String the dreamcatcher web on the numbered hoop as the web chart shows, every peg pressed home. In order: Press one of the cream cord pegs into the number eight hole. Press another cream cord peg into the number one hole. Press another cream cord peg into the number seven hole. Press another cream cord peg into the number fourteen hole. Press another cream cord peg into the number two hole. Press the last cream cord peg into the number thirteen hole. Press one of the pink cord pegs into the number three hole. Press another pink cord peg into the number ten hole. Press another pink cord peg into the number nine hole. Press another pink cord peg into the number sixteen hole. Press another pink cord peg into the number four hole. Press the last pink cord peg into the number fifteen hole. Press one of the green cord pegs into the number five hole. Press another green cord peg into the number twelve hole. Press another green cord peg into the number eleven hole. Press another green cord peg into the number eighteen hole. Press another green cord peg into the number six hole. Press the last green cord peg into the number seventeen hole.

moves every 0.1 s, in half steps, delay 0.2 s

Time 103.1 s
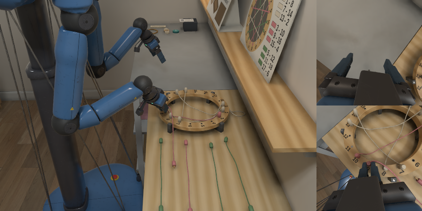C533 R501689537536580549581500441013e414654466 L496673644540589524547503412094e419658584

R498518499
R498520499
R498522499
R498516499
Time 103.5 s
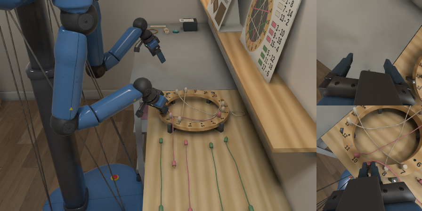C533 R501691537537579549581499441013e413654466 L496673644540588524547503412094e419658584

hold
R498512499
R498506499
R500504500
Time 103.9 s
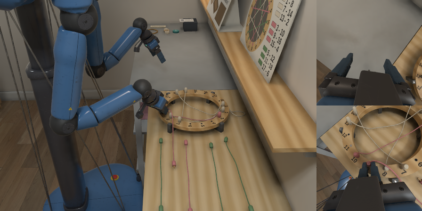C533 R501692538537578550581499441013e413654466 L496673644540588524547503412094e419658584

hold
hold
hold
hold
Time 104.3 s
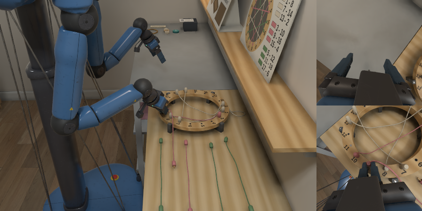C533 R501692538536579549581500441013e413654466 L496673644540589524547503412094e419658584

R500500500500500500500
hold
hold
hold
R500500500500500500510
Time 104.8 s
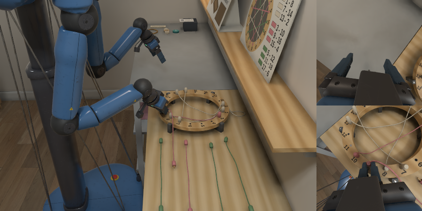C533 R501692538536579549581500441013e413654466 L496673644540589524547503412094e419658584

hold
hold
hold
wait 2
R497494496500500500505
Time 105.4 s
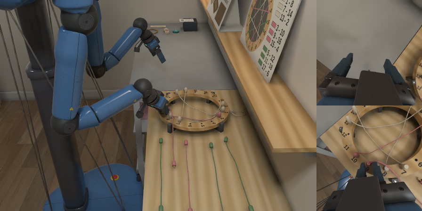C533 R501692538536579549581500441023e413654466 L496673644540589524547503412094e419658584

R492478485501502498500
R487466467494500490500
R492462445473488478500
R500468424453478472500
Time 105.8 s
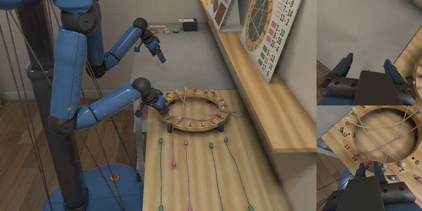C533 R500689535538579549580498440028e412653465 L496673644540589524547503412094e419658584

R514484409441480475500
R524496402436484481500
R526502399432488488500
R527502397430490496500
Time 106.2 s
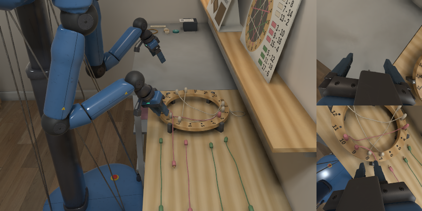C533 R501683518547585525584465459028e407651463 L496673644540588524547503412094e419658584

R525500396431492504500
R522500393430498510500
R520502394431502517500
R519506400434506525500
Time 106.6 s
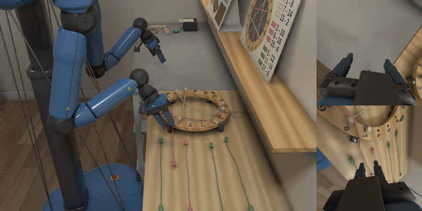C533 R506684495547587484587451487028e411653466 L496673644540589524547503412094e419658584

R515512407437510531500
R511520416442512536500
R505528431445512542500
R503530450454510544500
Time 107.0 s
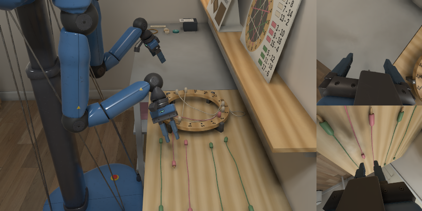C533 R509686474527577443595468503028e421657473 L496673644540589524547503412094e419658584

R500528473467506535500
R498522490480502521500
R498512499493500510500
hold
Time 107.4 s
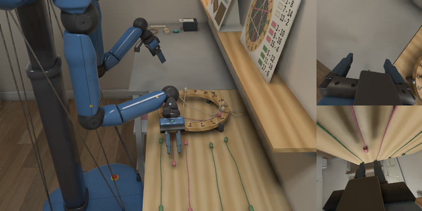C533 R509692465503562421600497502028e433658479 L496673644540589524547503412094e419658584

hold
hold
R501500498
hold
hold
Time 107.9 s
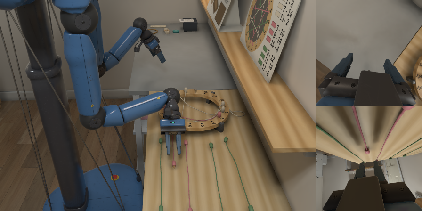C533 R509693465502561420600500502028e434658480 L496673644540589524547503412094e419658584

R500520500
R500540500
R500542500
R501534503
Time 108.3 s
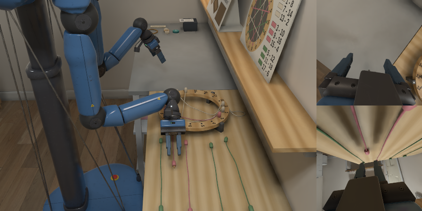C533 R509695464502561420600500502028e434658480 L496673644540589524547503412094e419658584

R499522502500500500500
R500512500500500500472
R500506500
hold
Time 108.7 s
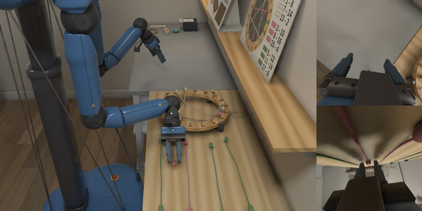C533 R509702465502560420600500502028e435658480 L496673644540589524547503412094e419658584

hold
hold
hold
R500496500501500498500
